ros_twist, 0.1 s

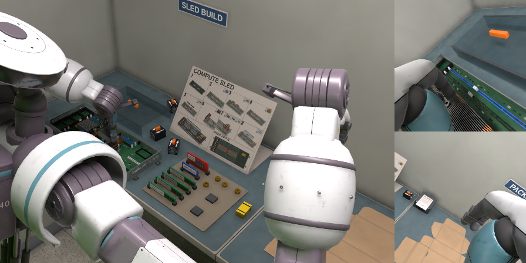R 429 -545 531, 0 0 -100, 100 0 0, 119, tips 21 -14 152, 30 130 154, 6 130 155. L 524 352 78, 0 0 -100, -34 -94 0, 51, tips 21 -9 153, 21 -104 155, 9 -56 78. Base. Camera -291 -811 1133, 61 52 -60, 66 -75 2

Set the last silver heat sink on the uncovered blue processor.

right_twist: {linear: {x: 0.000, y: 0.000, z: 0.000}, angular: {x: 0.00, y: 0.00, z: 0.00}}
right_gripper: {position: 0.119}
right_thumb: {thumb_x: 0.000, thumb_y: 0.000, thumb_z: 0.000}
right_index: {index_x: 0.000, index_y: 0.000, index_z: 0.000}
right_middle: {middle_x: 0.000, middle_y: 0.000, middle_z: 0.000}
left_twist: {linear: {x: -0.001, y: 0.001, z: -0.017}, angular: {x: 0.00, y: 0.00, z: 0.00}}
left_gripper: {position: 0.036}
left_thumb: {thumb_x: 0.000, thumb_y: 0.000, thumb_z: 0.000}
left_index: {index_x: 0.000, index_y: 0.000, index_z: 0.000}
left_middle: {middle_x: 0.000, middle_y: 0.000, middle_z: 0.000}
cmd_vel: {linear: {x: 0.000, y: 0.000}, angular: {z: 0.00}}
